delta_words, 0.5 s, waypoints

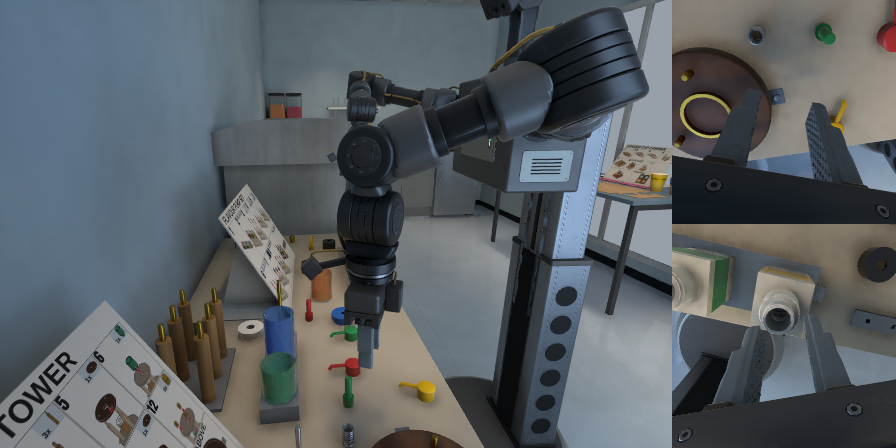R 49 270 1159, -12 99 -7, -53 0 85, 30. L 47 338 464, 1 100 0, 29 -1 96, 36. Base. Camera 486, 0 29 96, 100 1 0

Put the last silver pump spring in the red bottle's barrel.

R right 2 up 60 away 96 tipaway 3 tipright 5 L left 33 down 73 near 28 tipleft 1 B500500500
